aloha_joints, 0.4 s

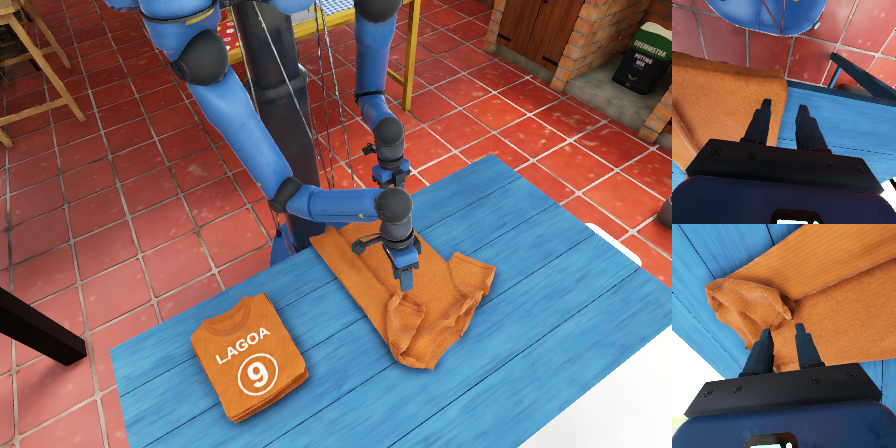R joints -27 18 101 -7 -106 -52, 527 -13 874, 24 0 -97, -94 23 -24, 32. L joints -25 -26 140 -4 -107 23, 273 142 833, 14 0 -99, 0 100 0, 36. Torso joints 638. Base. Camera 863 -331 1676, -56 27 -79, 51 86 -7
[-0.428, -0.458, 2.442, -0.063, -1.859, 0.410, 0.38, -0.477, 0.311, 1.770, -0.118, -1.859, -0.908, 0.34, 0.638, 0.000, 0.000, 0.000]

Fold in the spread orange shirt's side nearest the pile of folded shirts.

[-0.429, -0.458, 2.442, -0.063, -1.859, 0.410, 0.38, -0.461, 0.283, 1.804, -0.113, -1.853, -1.177, 0.34, 0.638, 0.000, 0.000, 0.000]
